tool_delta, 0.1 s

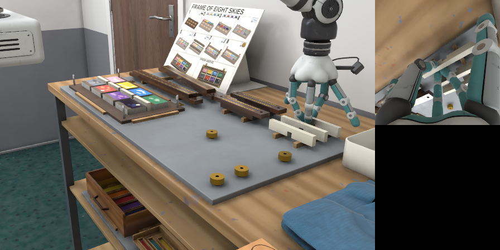R 294 317 898, 0 100 0, -84 0 -55, 10, tips 0 -13 147, 103 -34 137, 8 11 146, -7 11 147, -101 -33 138. Base. Camera 369, 0 36 93, 100 0 0

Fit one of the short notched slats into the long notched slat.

R500500492500500499490t500513493i496502503m494492495r505490494l505502503 B500500500
